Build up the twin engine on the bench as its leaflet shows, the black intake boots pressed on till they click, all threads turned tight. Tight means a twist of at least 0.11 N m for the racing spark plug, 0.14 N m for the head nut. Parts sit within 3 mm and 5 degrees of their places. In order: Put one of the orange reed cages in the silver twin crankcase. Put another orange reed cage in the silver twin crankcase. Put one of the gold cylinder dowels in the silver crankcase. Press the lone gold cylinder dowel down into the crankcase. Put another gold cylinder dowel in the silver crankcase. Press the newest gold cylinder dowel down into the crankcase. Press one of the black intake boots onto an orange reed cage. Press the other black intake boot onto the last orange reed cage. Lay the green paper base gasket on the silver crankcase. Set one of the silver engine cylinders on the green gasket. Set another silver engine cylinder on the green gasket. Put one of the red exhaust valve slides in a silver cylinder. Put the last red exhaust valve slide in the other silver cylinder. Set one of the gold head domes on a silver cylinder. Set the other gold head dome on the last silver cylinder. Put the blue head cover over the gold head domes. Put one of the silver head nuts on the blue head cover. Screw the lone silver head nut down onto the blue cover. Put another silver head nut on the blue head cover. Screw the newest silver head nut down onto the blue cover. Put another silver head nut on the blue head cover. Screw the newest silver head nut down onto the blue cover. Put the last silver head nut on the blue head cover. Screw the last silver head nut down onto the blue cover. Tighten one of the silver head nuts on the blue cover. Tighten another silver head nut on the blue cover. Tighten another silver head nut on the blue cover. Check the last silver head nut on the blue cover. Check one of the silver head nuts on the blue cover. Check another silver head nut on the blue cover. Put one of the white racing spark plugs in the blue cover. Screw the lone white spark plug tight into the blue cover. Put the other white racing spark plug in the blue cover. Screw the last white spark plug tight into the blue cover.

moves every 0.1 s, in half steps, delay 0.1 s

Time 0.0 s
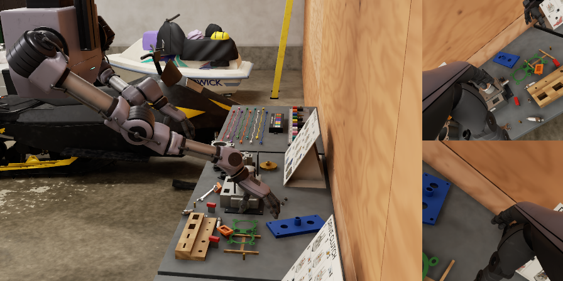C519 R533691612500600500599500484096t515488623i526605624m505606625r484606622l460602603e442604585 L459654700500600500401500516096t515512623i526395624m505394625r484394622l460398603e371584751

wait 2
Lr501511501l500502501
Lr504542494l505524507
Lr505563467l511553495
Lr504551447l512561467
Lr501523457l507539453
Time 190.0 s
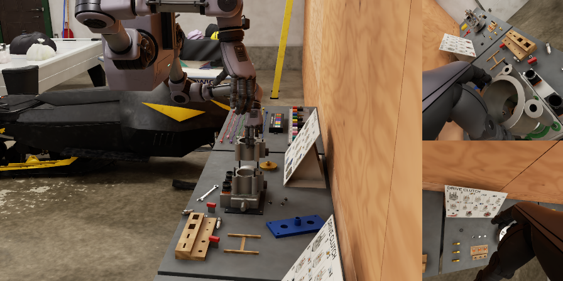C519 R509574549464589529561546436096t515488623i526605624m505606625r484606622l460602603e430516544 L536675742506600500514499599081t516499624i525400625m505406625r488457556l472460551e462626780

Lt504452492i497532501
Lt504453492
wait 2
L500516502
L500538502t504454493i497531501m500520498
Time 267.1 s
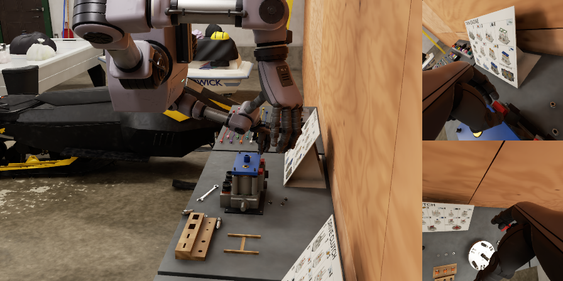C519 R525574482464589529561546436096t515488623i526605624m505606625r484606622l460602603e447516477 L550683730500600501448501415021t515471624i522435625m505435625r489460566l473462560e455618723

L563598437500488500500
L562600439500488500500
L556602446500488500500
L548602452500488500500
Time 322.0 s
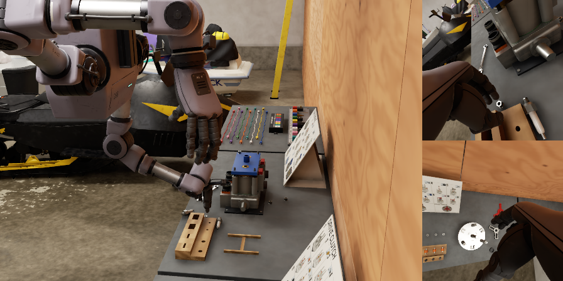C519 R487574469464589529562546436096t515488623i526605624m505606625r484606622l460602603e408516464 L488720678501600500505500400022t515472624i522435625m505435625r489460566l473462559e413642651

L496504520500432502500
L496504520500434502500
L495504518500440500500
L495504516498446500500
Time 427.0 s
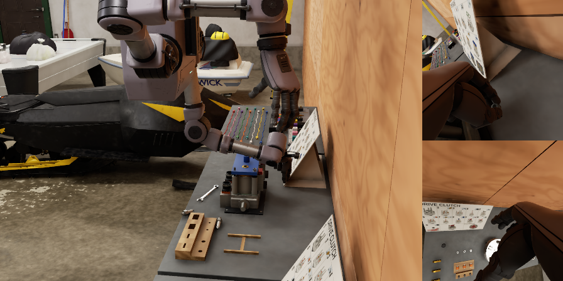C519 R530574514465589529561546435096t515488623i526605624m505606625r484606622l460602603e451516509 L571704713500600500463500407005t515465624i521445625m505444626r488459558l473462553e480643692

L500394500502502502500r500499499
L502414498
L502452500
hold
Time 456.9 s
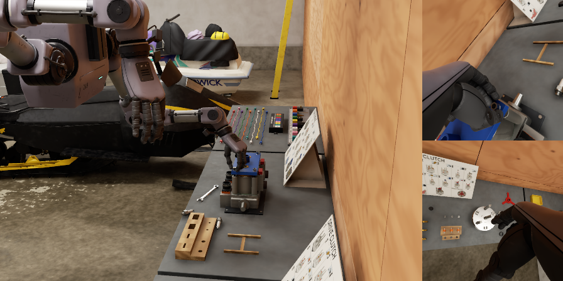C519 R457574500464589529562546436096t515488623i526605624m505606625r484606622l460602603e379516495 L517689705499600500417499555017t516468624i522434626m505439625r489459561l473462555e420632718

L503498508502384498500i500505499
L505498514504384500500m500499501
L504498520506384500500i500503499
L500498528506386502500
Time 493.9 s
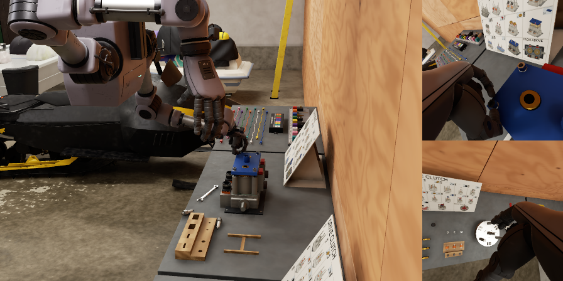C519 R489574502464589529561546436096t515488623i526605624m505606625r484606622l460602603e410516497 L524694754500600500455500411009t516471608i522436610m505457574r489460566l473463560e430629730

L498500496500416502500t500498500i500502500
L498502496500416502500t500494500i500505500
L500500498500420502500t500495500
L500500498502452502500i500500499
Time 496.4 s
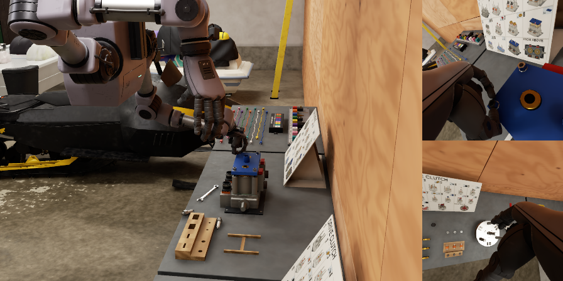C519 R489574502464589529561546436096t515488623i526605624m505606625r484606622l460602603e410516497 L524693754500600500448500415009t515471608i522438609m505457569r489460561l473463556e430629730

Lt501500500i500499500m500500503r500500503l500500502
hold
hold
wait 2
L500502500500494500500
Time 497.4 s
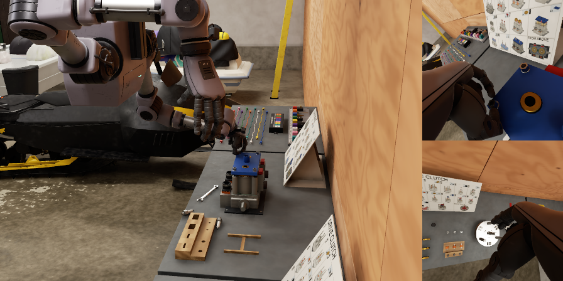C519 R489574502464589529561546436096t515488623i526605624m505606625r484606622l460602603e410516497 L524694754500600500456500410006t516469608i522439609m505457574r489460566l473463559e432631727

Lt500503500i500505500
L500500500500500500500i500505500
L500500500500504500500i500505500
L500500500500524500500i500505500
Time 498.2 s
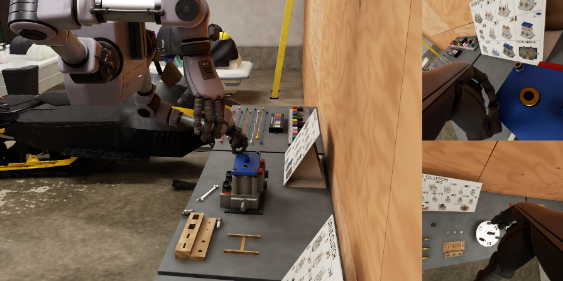C519 R489574502464589529561546436096t515488623i526605624m505606625r484606622l460602603e410516497 L525693754500600500436500423001t515468608i521446610m505457573r489460565l473463558e428627732

L500502500500558500500i498522482m500500497r500500497l500500498
L500502500500558500500m500500497l500500498
L500502500500554500500t504481490i499518487
L500502502500534500500t501493497i499507496m500500501r500500501l500500501
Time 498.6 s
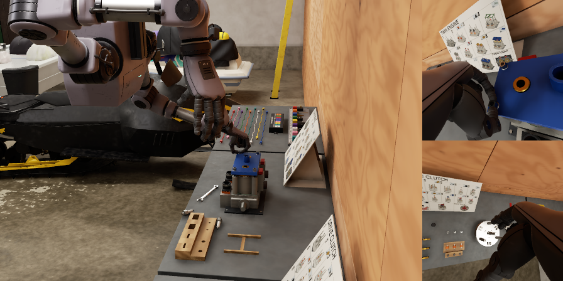C519 R489574502464589529561546436096t515488623i526605624m505606625r484606622l460602603e410516497 L525693754500600500410500456001t515467608i522445610m505457569r489460561l473463555e425620741

Lt500501500i500499500m500500502
L498502502
Lt500501500r500500501
Lt500502500i500497500m500500501
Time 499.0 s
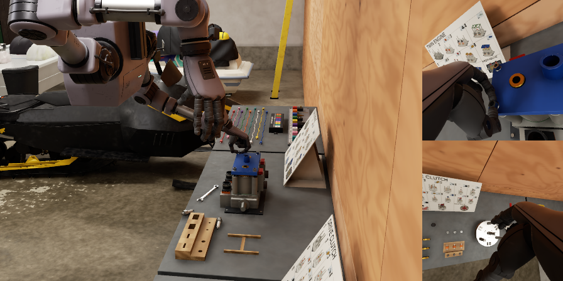C519 R489574502464589529561546436096t515488623i526605624m505606625r484606622l460602603e410516497 L525693754500600500405500470002t515468608i522445610m505457570r489460562l473463556e425617744

Lt501505500i501493500m500500502r500500502l500500501
Lt501505500i501491500m500500503r500500503l500500502
Lm500500503l500500502
Lt500501500r500500502l500500502
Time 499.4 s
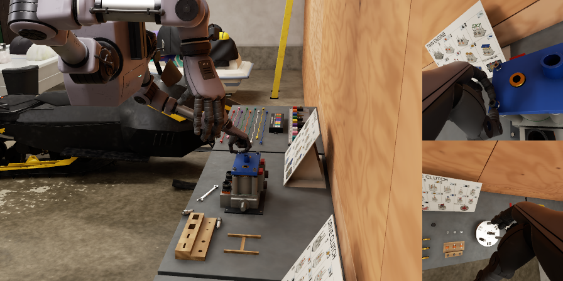C519 R489574502464589529561546436096t515488623i526605624m505606625r484606622l460602603e410516497 L525694754500600500405500470009t515472608i522439610m505457572r489460564l473463557e425617744

Lt500499500i500499500
Lm500500501
hold
Lt500499500
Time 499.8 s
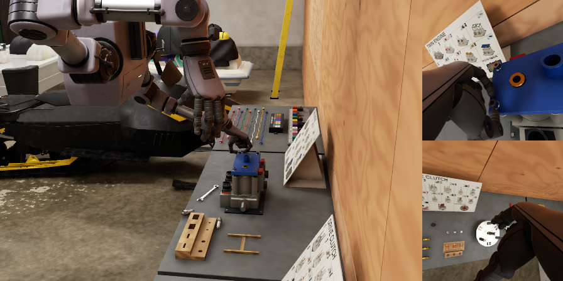C519 R489574502464589529561546436096t515488623i526605624m505606625r484606622l460602603e410516497 L525694754500600500405500470011t516472608i522435610m505457574r489460565l473463559e425617744

hold
hold
hold
hold
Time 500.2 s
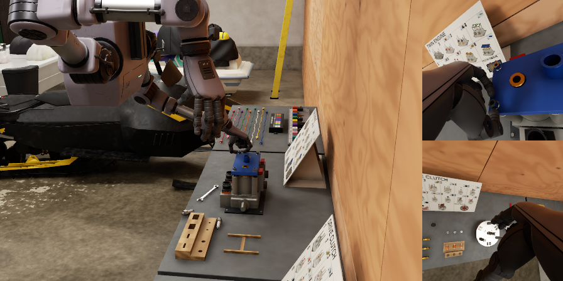C519 R489574502464589529561546436096t515488623i526605624m505606625r484606622l460602603e410516497 L525694754500600500405500470010t516471608i522436609m505457574r489460566l473463559e425617744

hold
Li500501500
hold
hold
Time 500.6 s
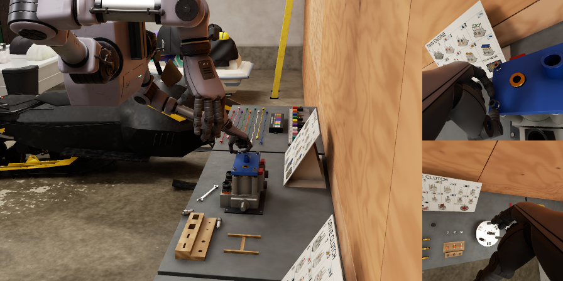C519 R489574502464589529561546436096t515488623i526605624m505606625r484606622l460602603e410516497 L525694754500600500405500470010t516471608i522436609m505457574r489460566l473463559e425617744

hold
hold
Li500499500
hold
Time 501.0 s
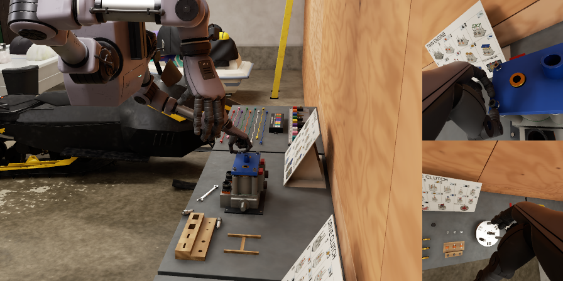C519 R489574502464589529561546436096t515488623i526605624m505606625r484606622l460602603e410516497 L525694754500600500405500470009t516471608i522437609m505457574r489460566l473463559e425617744

hold
hold
hold
hold
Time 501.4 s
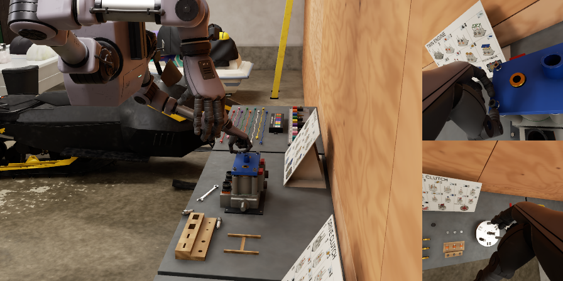C519 R489574502464589529561546436096t515488623i526605624m505606625r484606622l460602603e410516497 L525694754500600500405500470010t516471608i522436609m505457574r489460566l473463559e425617744

hold
hold
hold
hold
hold
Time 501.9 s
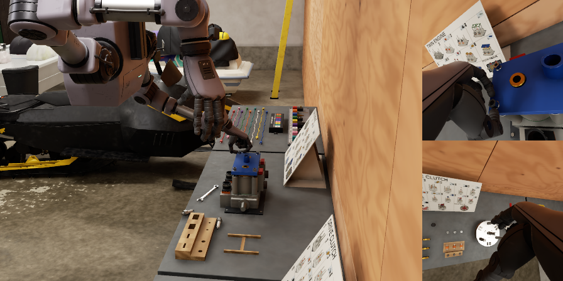C519 R489574502464589529561546436096t515488623i526605624m505606625r484606622l460602603e410516497 L525694754500600500405500470010t516471608i522436609m505457574r489460566l473463559e425617744

hold
hold
hold
hold
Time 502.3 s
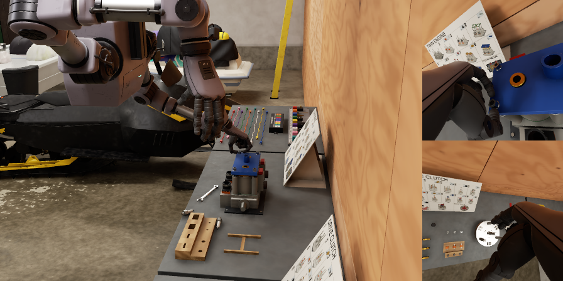C519 R489574502464589529561546436096t515488623i526605624m505606625r484606622l460602603e410516497 L525694754500600500405500470010t516471608i522436609m505457574r489460566l473463559e425617744

hold
hold
hold
hold
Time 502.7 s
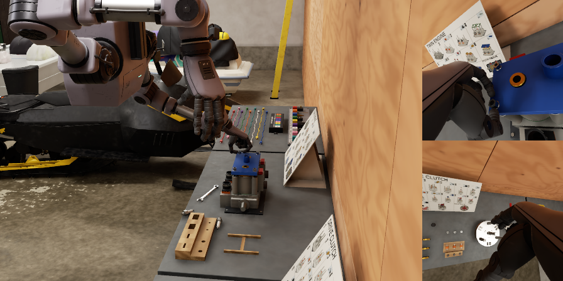C519 R489574502464589529561546436096t515488623i526605624m505606625r484606622l460602603e410516497 L525694754500600500405500470010t516471608i522436609m505457574r489460566l473463559e425617744

hold
L498500498500466500500
L498502498500432500500
L498502496500418500500
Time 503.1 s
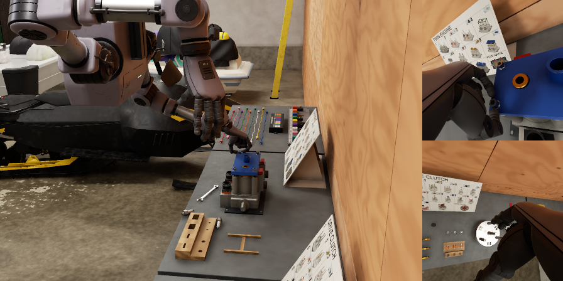C519 R489574502464589529561546436096t515488623i526605624m505606625r484606622l460602603e410516497 L525694755500600500411500454010t516471608i522436609m505457574r489460566l473463559e425618742

L498500498500416500500
L498500498502414500500
L498500498502414500500t500499500i500501500
L500500498500416500500t500495500i500504500
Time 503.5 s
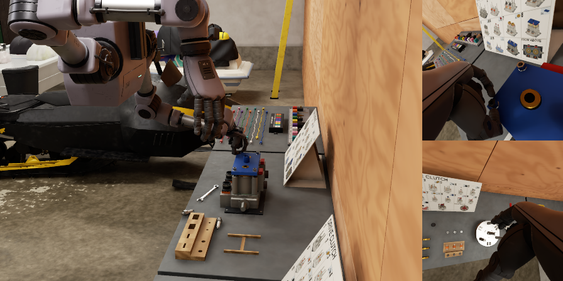C519 R489574502464589529561546436096t515488623i526605624m505606625r484606622l460602603e410516497 L524694754500600500454500411009t516471608i522436609m505457574r489460566l473463559e430629730

L498500498500422502500
L500500498502450502500i500504500
L500500500502480502500t500503500i500504500
Li500504500
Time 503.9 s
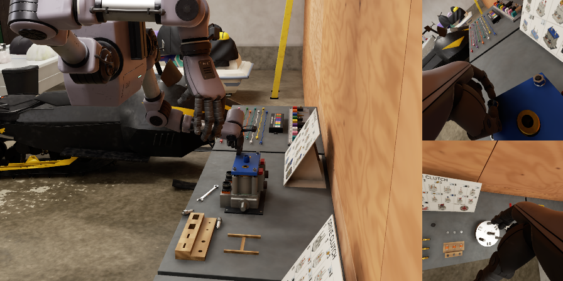C519 R489574501465589529561546436096t515488623i526605624m505606625r484606622l460602603e410516497 L524694754500600500496500400003t515467608i522440609m505457574r489460566l473463559e441634720

L500500500500504500500i500504500
L502500500500524500500i500504500
L500500502500544500500i500504500
L500500502500554500500i500505500
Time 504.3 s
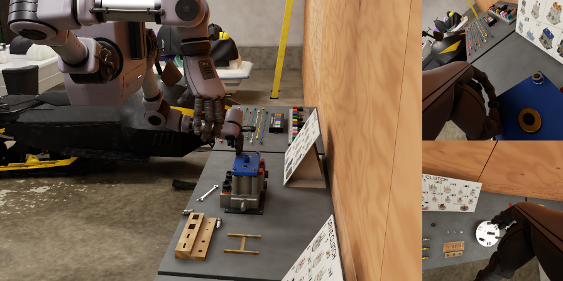C519 R489574502464589529561546436096t515488623i526605624m505606625r484606622l460602603e410516497 L524694754500600500486500401004t515470608i522445609m505457574r489460566l473463559e440634721

L502500500500558500500t501493499i500504498
L502502498498558500500t502483494i499512492m500500497r500499498l500499498
L500502498498556500500t503476488i498519484r500500497l500500497
L500502500500556498500t504475486i498521482m500500497r500500497
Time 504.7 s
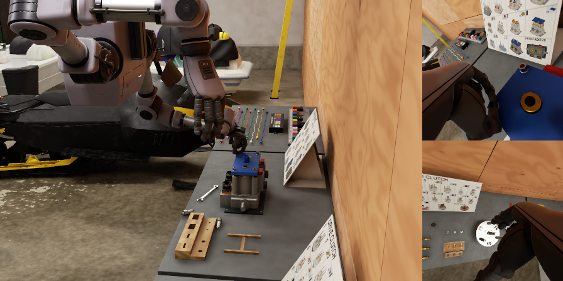C519 R489574502465589529561546436096t515488623i526605624m505606625r484606622l460602603e410516497 L524693754500600500446500416001t515467608i522446610m505457573r489460564l473462558e431630729

L500502500500552498500t504481491i499517488m500500498l500500499
L500502500500534500500t501493497i499506496m500500501r500500501l500500501
Lt500501500i500500499
L498502500i500499500
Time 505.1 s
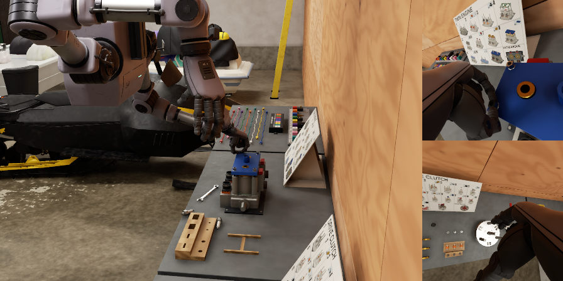C519 R489574502464589529561546436096t515488623i526605624m505606625r484606622l460602603e410516497 L525693754500600500424500435001t515467608i522445610m505457571r489460563l473462557e426624736

Lt500502500i500499500
Lt500502500i500498500r500500501
Lt500504500i500495500l500500501
Lt501506500i501491500m500500501r500500501
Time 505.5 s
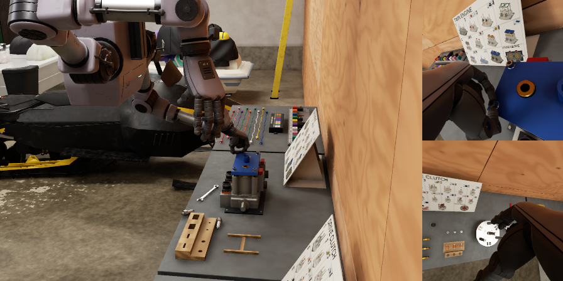C519 R489574502464589529561546436096t515488623i526605624m505606625r484606622l460602603e410516497 L524694754500600500424500435004t515469608i522444610m505457572r489460564l473462557e426624736

Lr500500501l500500501
Lt501503500i501494500m500500502r500500501l500500501
Lt500499500r500500501
Ll500500501
Lt500498500
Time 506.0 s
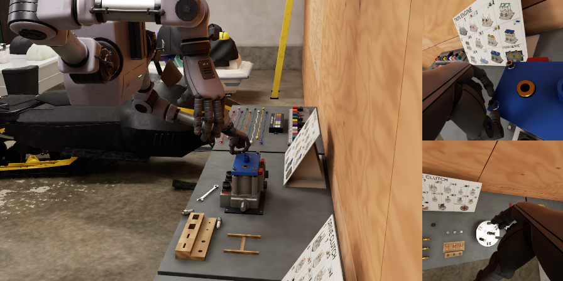C519 R489574502464589529561546436096t515488623i526605624m505606625r484606622l460602603e410516497 L524694754500600500424500435013t515474608i523434609m505457574r489460566l473462559e426624736

Lt500498500i500501500
Lt501494498i500506498m500500499r500500499l500500499
Lt501488496i499511495m500500497r500500497l500500497
Lt502486494i499513493
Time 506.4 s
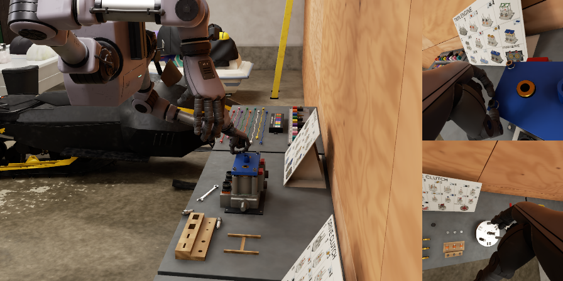C519 R489574502464589529561546436096t515488623i526605624m505606625r484606622l460602603e410516497 L524694754500600500424500435007t516469607i522438608m505457574r489460565l473462559e426624736

Lt499504502i500496502m500500501r500500501l500500501
L502498502500496500500t499506503i500493504
L502500502500468500500t499507503i500491505
L500502498500436500500i500497502r500500501
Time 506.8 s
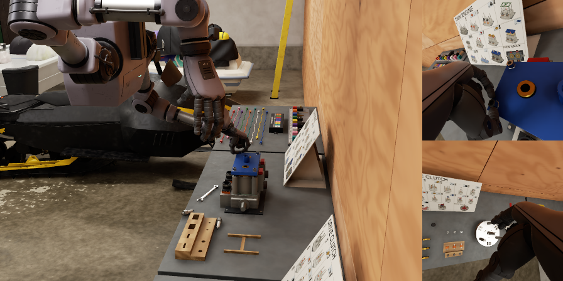C519 R489574502464589529561546436096t515488623i526605624m505606625r484606622l460602603e410516497 L524693755500600500430500429010t515471609i522436610m505457574r489460565l473462559e427626734

L498502494500418500500t500501500
L496502496500416500500i500501500
L498502498500416502500
L498502496500416502500t501497500i500502499
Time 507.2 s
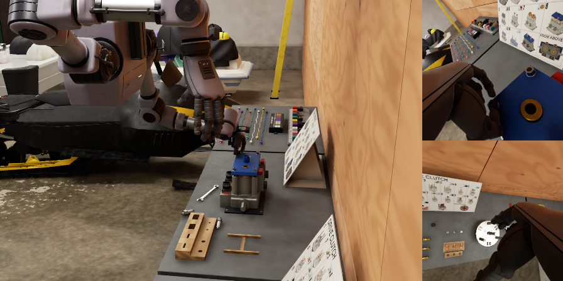C519 R489574502464589529561546436096t515488623i526605624m505606625r484606622l460602603e410516497 L524694754501600500475500403011t515472608i522436610m505457574r489460566l473462559e434632725

L500500496500416502500t500495500i499506499
L498500496500420502500
L498500498500450502500t500497500i500500499
Lt500502500i500501500
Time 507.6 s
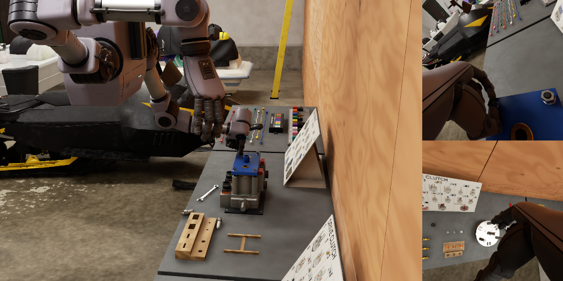C519 R489574502464589529561546436096t515488623i526605624m505606625r484606622l460602603e410516497 L524694753501600499532499405004t515468608i522441609m505457574r489460566l473462559e450634717

Lt501493496i499508496m500500498r500500499l500500499
L500500500502504500500t503484492i499517491m500500497r500500497l500500497
L502500500502522500500t504477488i499520486m500500497
L502500502500544500500m500500497r500500497
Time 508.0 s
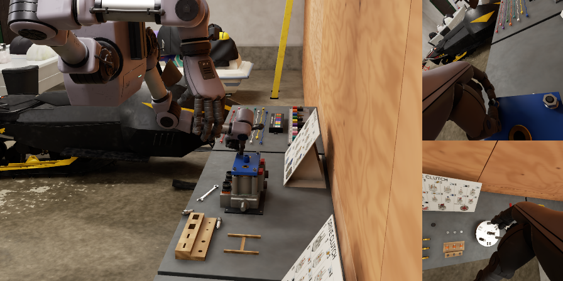C519 R489574502464589529561546436096t515488623i526605624m505606625r484606622l460602603e410516497 L523694753500600500532500405001t515466607i522443608m505457572r489460564l473462557e452634715

L502500502500554500500i498520486m500500497r500500497l500500498
L502500504500558500500t503478487m500500497l500500498
L502500504500558500500m500500497r500500497l500500498
L502500502498558500500m500500497r500499497l500499498
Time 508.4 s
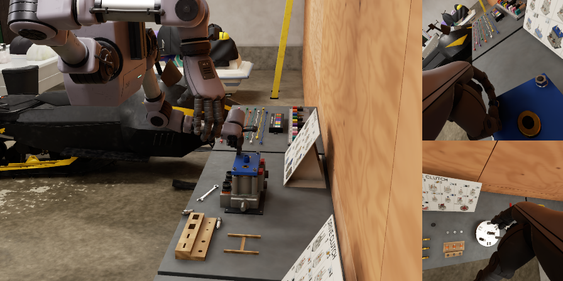C519 R489574501464589529561546436096t515488623i526605624m505606625r484606622l460602603e410516497 L524694754500600501488500401001t516466608i522444609m505456568r489460560l473462555e439634721

L502500502498556500500
L504500502500552498500t502483491i499516490m500500498
L502500502500534498500t501494497i500506497m500500501r500501501l500501500
Lt500501500i500500499l500501501
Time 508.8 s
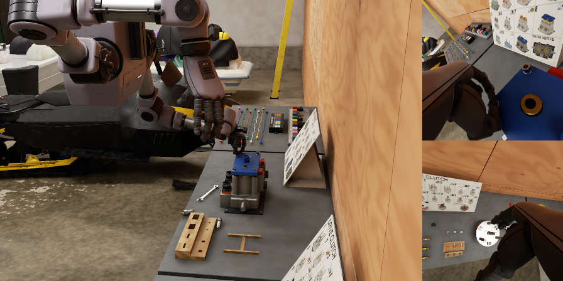C519 R489574502464589529561546436096t515488623i526605624m505606625r484606622l460602603e410516497 L524693754500600500457500410001t516466608i522444609m505456565r488459558l473461553e433631727

L502502500i500499500
hold
Lt500501500i500497501m500500501r500500501
Lt500504500i501495500m500500502r500500502l500500501
